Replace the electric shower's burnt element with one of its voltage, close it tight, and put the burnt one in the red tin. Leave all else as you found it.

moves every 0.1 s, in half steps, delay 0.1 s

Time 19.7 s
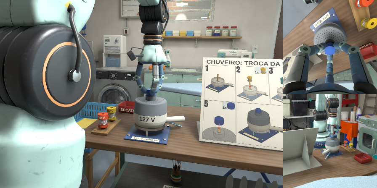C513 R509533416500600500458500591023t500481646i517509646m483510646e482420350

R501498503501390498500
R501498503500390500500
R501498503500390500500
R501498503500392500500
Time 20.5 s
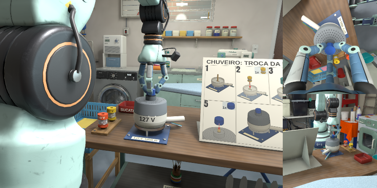C513 R510532416500600499413500450023t500481646i517510646m482510646e482420350

R499498502502436501500
R499498502502478501500
hold
hold
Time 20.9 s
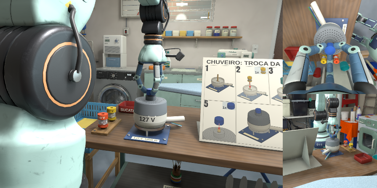C513 R510532417500600500431500427023t500482646i517510646m483510646e482420350

R499498502500504500500t500515493i482489489m517490490
R499498502500508500500t500505498i494496497m506496497
R499498502500518500500t500499500i501500500m499500500
R500498500500532500500t500497500i502502500m497501500
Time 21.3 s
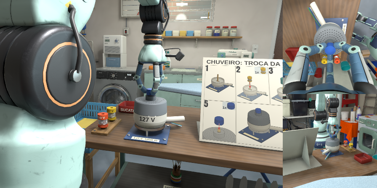C513 R510532417500600500427500432025t500481647i519510647m482511646e482420350

R500498500500562500500t500495500i503503500m495502500
R500500500500594500500t500492500i505504500m493503500
R500500500500606500500t500494500i505504500m495502501
R500500500500610500500i503502500m498501501
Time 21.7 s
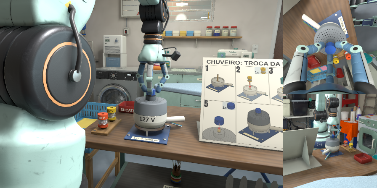C513 R510532417500600500401500488038t500473647i523513647m476514646e482420350

R500500500500608500500
R500500500500610500500i499500500
R500500500500610500500
R500500500500608500500
